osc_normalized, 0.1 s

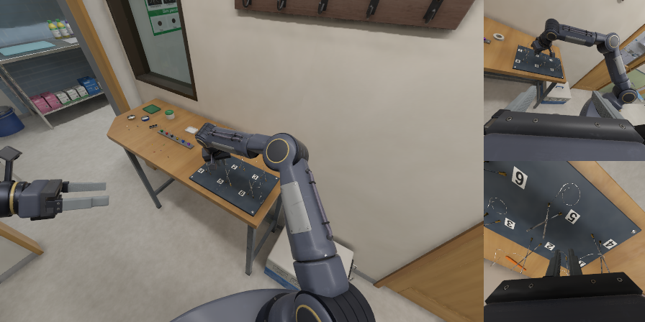R 678 -95 935, 27 -21 -94, 18 97 -17, 14. L 405 230 1181, 20 -87 -45, -80 -41 44, 110. Camera 52 -20 1557, 69 -19 -70, -26 -97 0

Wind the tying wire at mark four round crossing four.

[-0.019, -0.001, 0.025, -0.002, 0.004, 0.001, 0.75, 0.000, 0.000, 0.000, 0.000, 0.000, 0.000, -1.00]
